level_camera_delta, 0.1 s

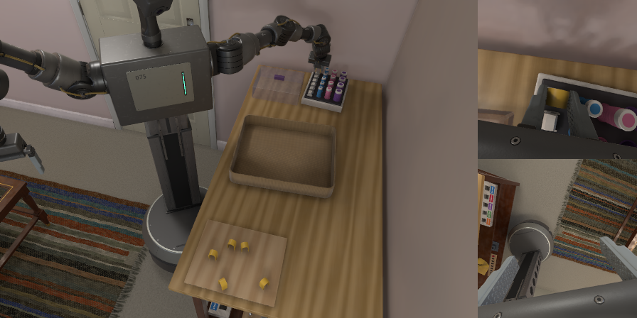R -589 722 576, 0 100 0, -96 0 -29, 110. L 446 1099 1632, 17 87 47, 94 0 -35, 27. Base. Camera 1194, 0 75 66, 100 -1 0

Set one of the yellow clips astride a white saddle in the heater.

R499500500 L500514500500500500494 B500500500
